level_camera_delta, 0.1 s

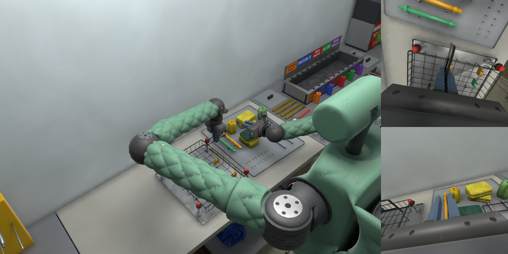R 218 1193 1373, -59 31 75, 79 1 61, 16. L 56 1197 1266, 0 100 -1, 62 0 -78, 3. Base. Camera 2171, -4 66 75, 100 6 0

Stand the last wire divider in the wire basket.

R538521545474501480500 L469514459498500499497 B500500500
